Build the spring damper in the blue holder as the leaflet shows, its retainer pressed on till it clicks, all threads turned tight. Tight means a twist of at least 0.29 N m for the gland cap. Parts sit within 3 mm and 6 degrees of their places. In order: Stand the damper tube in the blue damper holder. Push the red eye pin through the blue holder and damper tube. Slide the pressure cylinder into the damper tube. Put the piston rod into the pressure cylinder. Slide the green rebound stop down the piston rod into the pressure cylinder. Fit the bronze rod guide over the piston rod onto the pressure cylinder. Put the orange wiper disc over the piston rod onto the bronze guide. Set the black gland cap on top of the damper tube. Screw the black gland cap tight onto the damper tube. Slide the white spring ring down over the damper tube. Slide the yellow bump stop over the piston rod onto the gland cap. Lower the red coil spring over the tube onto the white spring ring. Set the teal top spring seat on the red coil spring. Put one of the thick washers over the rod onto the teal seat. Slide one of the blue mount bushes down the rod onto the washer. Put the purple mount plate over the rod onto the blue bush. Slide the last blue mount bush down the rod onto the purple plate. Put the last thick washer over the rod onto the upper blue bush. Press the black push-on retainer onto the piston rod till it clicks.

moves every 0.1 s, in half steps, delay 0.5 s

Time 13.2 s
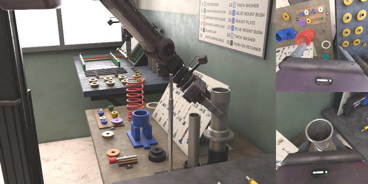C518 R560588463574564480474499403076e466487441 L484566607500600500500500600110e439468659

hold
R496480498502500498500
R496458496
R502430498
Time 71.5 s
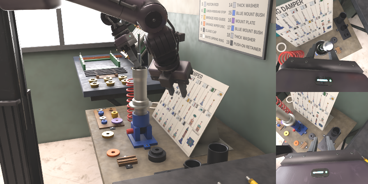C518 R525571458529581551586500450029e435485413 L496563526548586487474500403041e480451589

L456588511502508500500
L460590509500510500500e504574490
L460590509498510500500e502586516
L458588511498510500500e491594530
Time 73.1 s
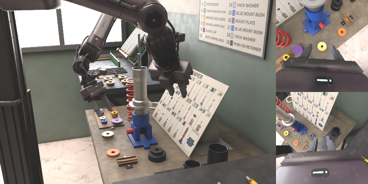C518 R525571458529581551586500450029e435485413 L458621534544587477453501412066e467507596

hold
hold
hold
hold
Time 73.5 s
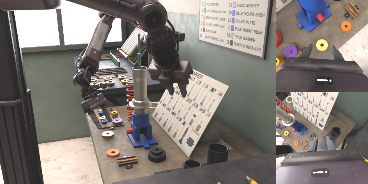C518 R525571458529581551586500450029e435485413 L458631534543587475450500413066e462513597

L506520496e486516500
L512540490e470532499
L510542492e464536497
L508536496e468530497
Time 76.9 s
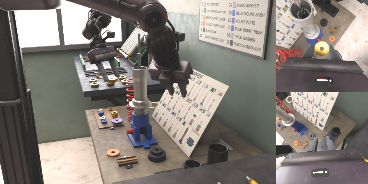C518 R525571458529581551586500450029e435485413 L470572530536587465430500428051e461495631

L520400496502512502500e524422491
L536410493502512500500e514420500
L556426489500514500500e506440508
L570458488498514502500e498474504
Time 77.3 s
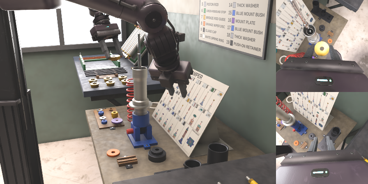C518 R525571458529581551586500450029e435485413 L473549529533586462424500435051e468484629

L576486488498512502500
L564500492498508500500
L542506495500504498500
L518502496500502498500
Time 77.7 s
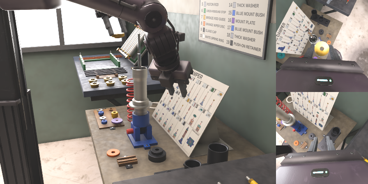C518 R525571458529581551586500450029e435485413 L480529528529587460418501443051e471468629

L500500500
hold
hold
hold
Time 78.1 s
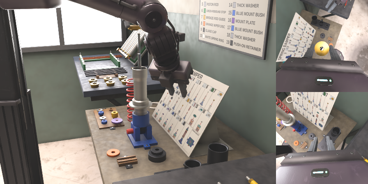C518 R525571458529581551586501450029e435485414 L496526525525587457414500450051e471468628

hold
L498508504
L496522504
L496536504
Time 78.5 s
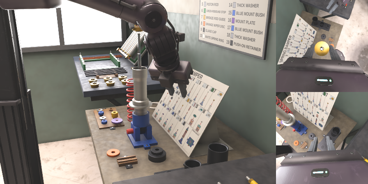C518 R525571458530581551586500450029e435485413 L497527524525587457413500450051e471468628

L496550504
L496564504
L496572504
L498566502
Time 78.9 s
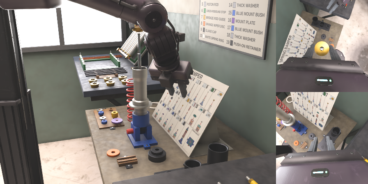C518 R525571458529581551586500450029e435485413 L497529525525587457413500450051e471470628

L496558502
L496562502
L496566504
L496554504
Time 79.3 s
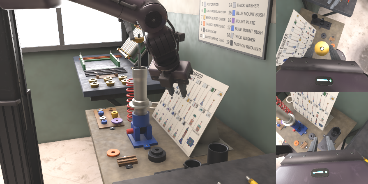C518 R525571458529581551586500450029e435485413 L497542525525587457413500450051e470477628

L498538502
L498518502
hold
hold
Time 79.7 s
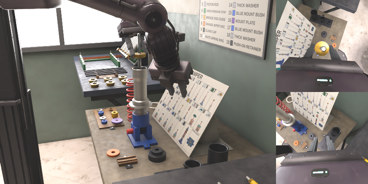C518 R525571458529581551586500450029e435485413 L497557525525587457413500450051e468484628

hold
hold
L498498502500500500515
hold
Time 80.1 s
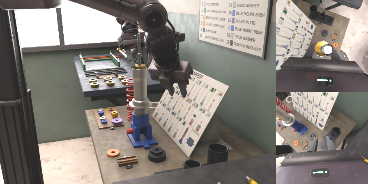C518 R525571458529581551586500450029e435485413 L497564525525587457413500450051e467487628

hold
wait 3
R490504508500502500537 L492492512
R476516515 L483480526
R459528523500504498500 L477466545
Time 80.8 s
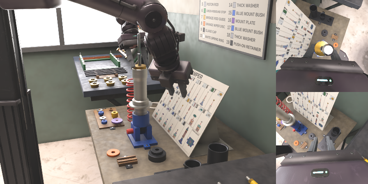C518 R525571458529581551586500450029e435485413 L497564525525587457413500450065e467487628

R445540533500506498500 L472456565498500500500
R433550538500508500500 L486466582
R429554542500508500500 L510488592498500498500
R431556540500508498500 L530508595498500498500
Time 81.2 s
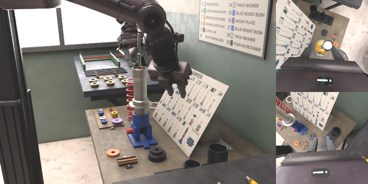C518 R523573459530581551586501449029e433485413 L496562527525587457413500450066e466486630

R433556542502506498500 L540518595496500500500
R431556542502506500500 L542520593496500498500
R429556540500508500500 L542520593
R427556540500508498500 L540522593498500498500
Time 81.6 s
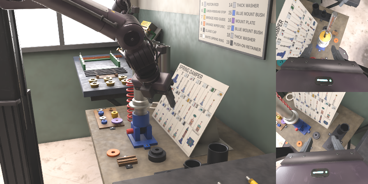C518 R509584467533581549583500444066e426487411 L494555544526586456413500450066e455480646

R429556540502508498500 L540520593496500498500
R429556542502508498500 L540520595496500498500
R431558540500508498500e492540516 L540520593496500498500e488490510
R433562538500508500500 L540520591
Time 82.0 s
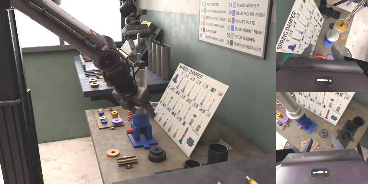C518 R495597476536580548580500440066e422491411 L503560565527585454413500450066e443477655

R439564539500508500500 L544518591498500498500
R447566537502508498500 L538520587498500498500
R459570531500508498500 L532518579498500498500
R475562521500506500500 L528514567498498498500
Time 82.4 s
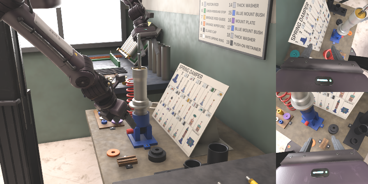C518 R479610486540579546576500435066e418499414 L512565585528583451413500450066e437475659

R492548512500504500500 L523510551498498498500
R500530504 L513506530
R500512502 L504502512
hold
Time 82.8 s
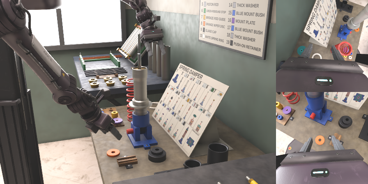C518 R468625494543579544572500430066e416511422 L522569605529582450413500450066e437475659

L498496498
hold
hold
hold
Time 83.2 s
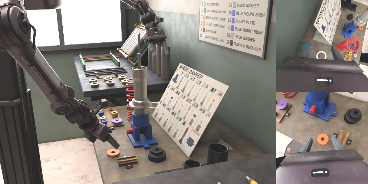C518 R467632496543579543571500429066e416516427 L525571613529581449413500450066e439476658

hold
hold
R498500496 L498498496
R498500494
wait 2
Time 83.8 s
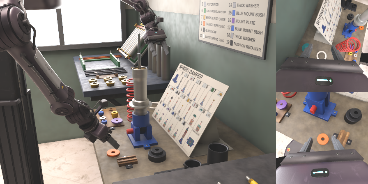C518 R467632496543579543571500429066e416516427 L526571613530581449414500450066e439476658

hold
R504520504
R510538508
R510540508
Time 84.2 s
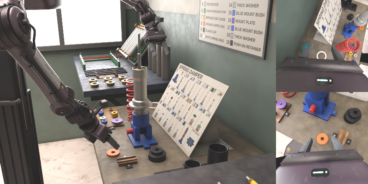C518 R467633495543579543571500429066e416516426 L526571612530581449414500450066e439476658

R508536506
R502522504
L496498498
hold
R498498496500500500472
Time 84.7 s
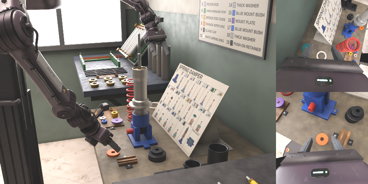C518 R469638496543579543571500429066e417520432 L526571612530581449414500450066e439476658

hold
hold
hold
hold
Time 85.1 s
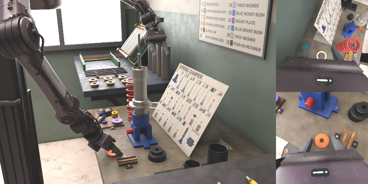C518 R470642497543579543571500429066e418522434 L526571612530581449414500450066e439476658

hold
hold
hold
R498478500
